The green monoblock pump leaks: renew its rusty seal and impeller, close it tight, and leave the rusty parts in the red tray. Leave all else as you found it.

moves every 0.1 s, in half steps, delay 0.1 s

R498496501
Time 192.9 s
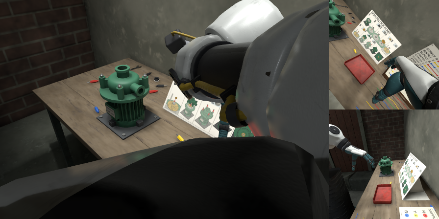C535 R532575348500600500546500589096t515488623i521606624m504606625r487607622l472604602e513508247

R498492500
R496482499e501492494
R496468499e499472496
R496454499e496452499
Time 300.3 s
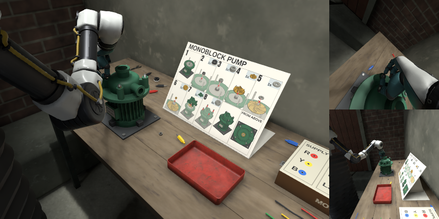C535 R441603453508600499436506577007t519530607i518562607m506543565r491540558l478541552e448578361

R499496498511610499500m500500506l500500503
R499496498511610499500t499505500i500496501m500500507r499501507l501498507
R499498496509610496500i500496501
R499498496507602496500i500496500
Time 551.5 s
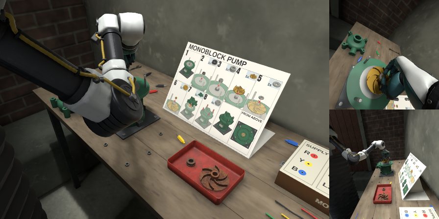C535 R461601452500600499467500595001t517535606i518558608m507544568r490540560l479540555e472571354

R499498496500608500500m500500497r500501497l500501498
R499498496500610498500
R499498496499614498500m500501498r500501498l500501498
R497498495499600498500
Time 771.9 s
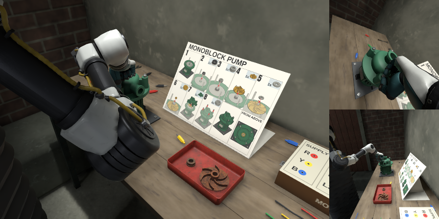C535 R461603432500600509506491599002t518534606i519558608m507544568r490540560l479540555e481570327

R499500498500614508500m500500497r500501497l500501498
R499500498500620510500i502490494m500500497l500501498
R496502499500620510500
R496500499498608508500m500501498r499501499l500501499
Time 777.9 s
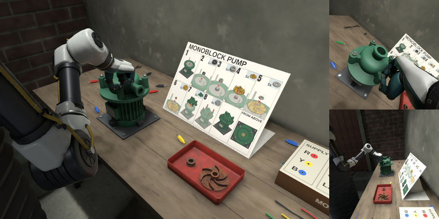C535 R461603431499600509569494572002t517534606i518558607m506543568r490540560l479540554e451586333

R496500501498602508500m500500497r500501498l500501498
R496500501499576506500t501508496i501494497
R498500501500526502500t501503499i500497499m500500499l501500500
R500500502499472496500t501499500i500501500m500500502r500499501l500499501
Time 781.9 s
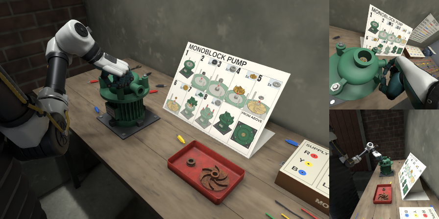C535 R461603431500600509599499511002t518534606i520557608m506544563r490542556l478542551e432587350

R498498501500476498500t501504498i500496498
R499500504500450494500t500499500i500501500m500499500r500499500
R499500504500418492500t500497501i500502500m500499500r500499500
R501500504500394492500t500495501i500505500
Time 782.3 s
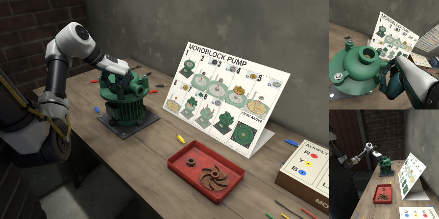C535 R461603431500600509594497535003t518534606i520558608m506544563r490542556l478542551e434588346

R501498502500382490500t500495501
R500496502500382490500i500503500
R496496501500384490500t500499499
R494496500500388492500t500503500i499497500m500499508r500499507l501498506
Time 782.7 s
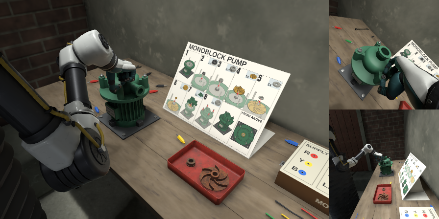C535 R462604432501600508536492593010t518528607i520563608m506544563r490542556l478542551e458584331

R494496500500396494500t500505500i499495500m500499511r500498510l501498509
R493496502500406494500i499495500
R493496502501414494500t499504500i499500500
R496496501501424496500t500502500i500500499l500500501
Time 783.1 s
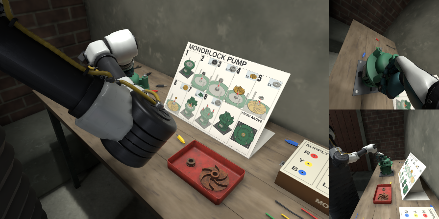C535 R461604432501600508464493593004t518532607i518560609m506543573r490540566l479539559e487564328

R498494501500444498500t500501498i501496497r500500499
R498494501500492502500t501504497i502491496m500500497r500500497l500500497
R498496501499540504500t501507495i502490495
R499500498500570506500t501507497i501492496m500500497r500500497l501500497
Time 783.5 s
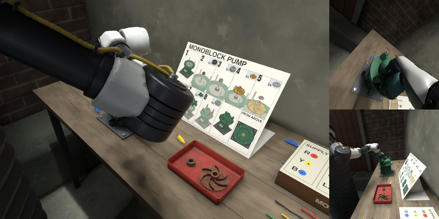C535 R461603432500600509444493582002t518534606i519558607m506543572r490540564l479539558e494555332

R499500498500584506500t501509496i501491496m500500497r500500497l501501498
R499500498500590508500m500500497r500500497l501501498
R499500498500600508500m500500497r500500497l500500498
R499500498500608508500m500500497r500500497l500500498
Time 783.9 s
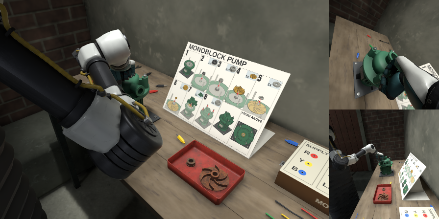C535 R461603432500600509502491600001t518534606i518558608m507543568r491540561l479540555e482569327

R499502498500614508500
R499502498500618508500t500508496m500500497r500501498l500501498
R496502499500620510500
R496502499500614510500
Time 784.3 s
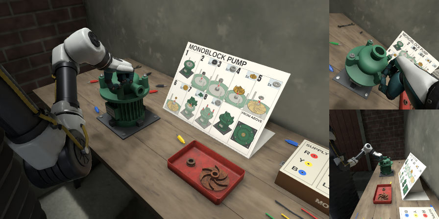C535 R461603431500600509575494566001t518534606i518558608m507543565r491540558l479541553e448587334

R496502499498594508500m500501499r499501499l500501499
R496502499497558503500t500505498i501494497
R498502501498504500500t500501499i500498499m500500501r500500501l500499500
R500502502499454496500t500498500i500502500m500499501r501499501l500499501
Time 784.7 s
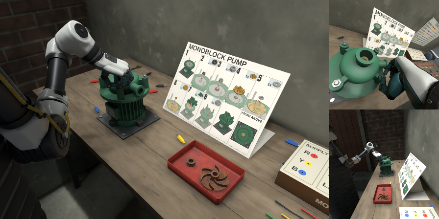C535 R461603431500600509599498517002t518534606i518558608m507544563r490541557l478542552e433587348

R500502502500414492500t501496501i500504500
R502500500499392489500t500495500i499505500
R500496500500382490500
R498496501500382490500
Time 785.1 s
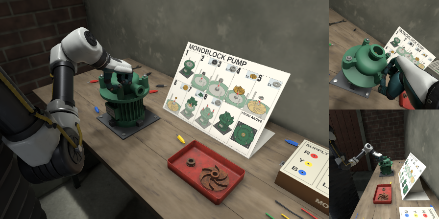C535 R461604432501600508568494573008t518530606i518562608m507543565r491540558l478541552e443588337

R496496501500386492500t500501500i500502500m500500503r500500502l500500502
R493494502500390492500t500504501i501495500m500500510r499500508l501498507
R493494502500400494500t500504501
R493496502500406494500t500504500
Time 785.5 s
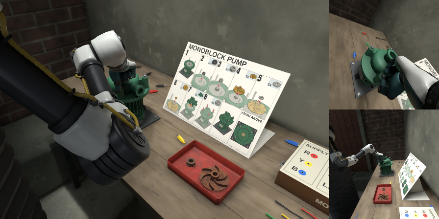C535 R461604432501600508493492599006t518531606i518561608m507543571r490540563l479539557e477574327

R495496503499414496500t500503500i500500499
R496496501501424496500t500499499i500498499
R498496501502454499500t500502498i501495497m500500498r500500499l500500499
R500496502501502502500t500506496i501492496m500500497r500500497l500500497
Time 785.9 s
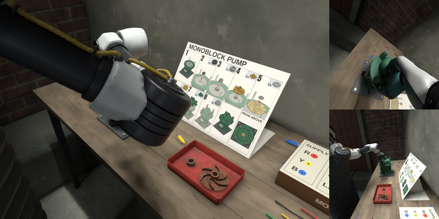C535 R461604432501600509440493580003t518533606i518559608m507543574r490540566l479539559e493556331

R498498500499546504500t501507497i502491496m500500497l501500497
R499498498499572506500t500504498i501494497m500500497r500500497
R499498498500584508500t500504499i501494498m500500497r500500497l501501497
R499498498502594507500t500505498i500493497m500500497
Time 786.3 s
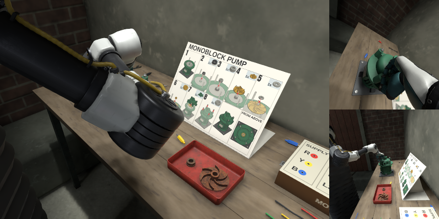C535 R461604432500600508471492595001t518534605i519558608m507543570r490540562l479539556e490560329

R499498498500604506500i501492496m500500497r500500497l500500498
R499500498500610508500t501507497i502491495m500500497r500501497l500500498
R499500498500614510500t501507496i502490494m500500497l500500498
R497502497500620510500m500500497r500501498l500501498
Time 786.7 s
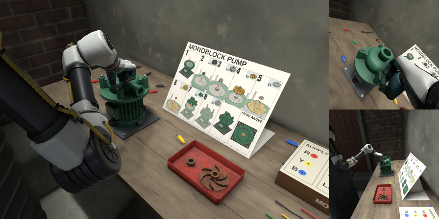C535 R461603432500600509545492589001t518534606i519558608m507543566r490540559l479540553e463582328

R496502499498620510500m500501498
R496500499498608508500
R496500501499586506500i502491495m500501499r499501499l500501499
R496500501500546502500t500504498i501495497r500501499
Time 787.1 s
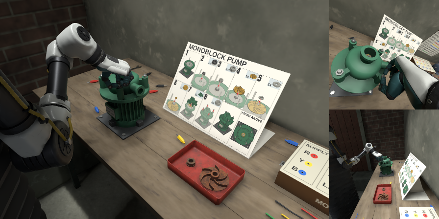C535 R461603431500600509596497529002t518534606i518558608m507544564r490541557l479540552e436588344

R498500501499494498500t500501500i500499500m500499500r500500501l500500501
R500500502497444495500t500498500i499502500r500499501l500499501
R500500502498408493500t501495502i500504500
R500500502498388491500t500495500i499505500
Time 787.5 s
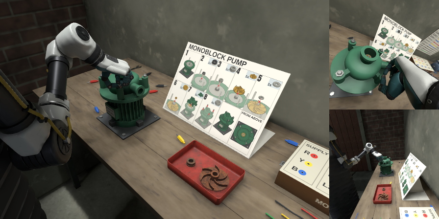C535 R461604431500600509591496542003t518533606i518559608m507543564r490541558l478540552e435588345

R500498502500380490500
R498496501500380490500t500499499i500503500m500500502r500500501l501500501
R496496501500386490500t500501500m500500505r500500502l501499502
R493496502500390492500t499505501i501495500m499500510r500500508l501499507
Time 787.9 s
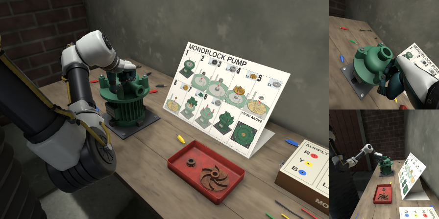C535 R462604432501600508528492596010t518529606i518564608m507543565r490541558l478540553e461583329

R491496502500400494500
R493496502500408494500t499504500i500495500r500500505
R496496501499416496500t500503500i500499500
R498496501501428496500t500501498i500496498
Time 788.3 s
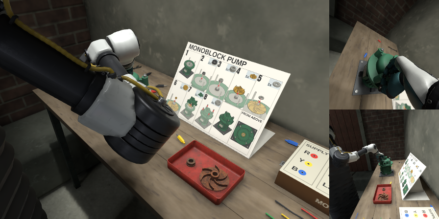C535 R461604432501600508459493591003t517533607i518560609m506543574r490540566l479539559e489562328

R497496503500448498500t501504497i501493496m500500497r500500497l500500498
R498496501500474500500t501506496i502491495
Rt500505497i501493496m501500497r500500497l501500497
Rt500504499i501494498m501500497r500500497
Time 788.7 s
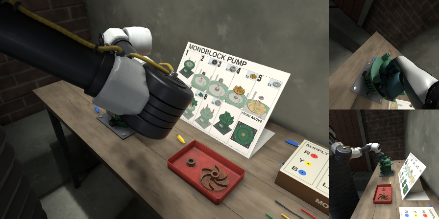C535 R461604432500600509433494574001t518534606i519558608m506543571r490540563l479539557e494554333

Rt500503499i501495498m500500497l501501498
R498496500m500500497r500500497l500500498
R498498500500502500500t500505498i501493497m500500497l500500498
R498498500500512500500t500507497i501491495m500500497r500501497l500500498
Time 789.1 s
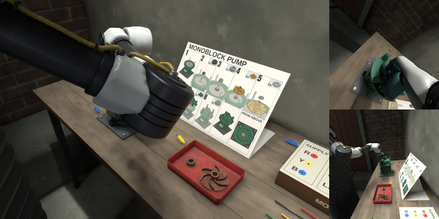C535 R461604432500600509433494574001t518534606i519558608m507543567r490540560l479539555e495554333

R498498500500522500500l500501498
R498498500501532502500t501508497i502490495m500501498l500501498
R498498500501540504500r499501498
R498498500501542504500t501509496i502490494m500501498l500501499
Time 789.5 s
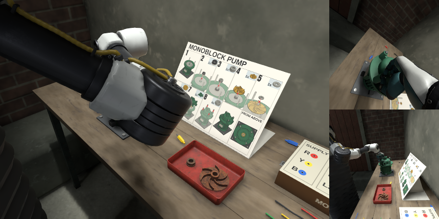C535 R461603432500600509448492585002t518534606i518557609m507544564r490541558l479540552e494556331

R499500498499544504500t501511495i503488493m500501499r500501499
R499500498500544502500t501512493i503486491r500501499l500501499
R498498500500542502500t501514492i500485490
R498500500500542502500t503516491i498485489
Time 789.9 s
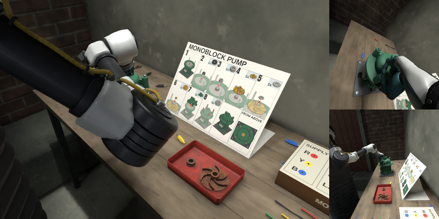C535 R461603432500600509478491597001t517535606i522557609m507545563r490542556l478542551e488563327

R500498500501542504500t503517491i501482488
R500500498501542504500t503516491i502484489r500501500
R500500500500542502500t503517490i503482487
R500500500500542502500
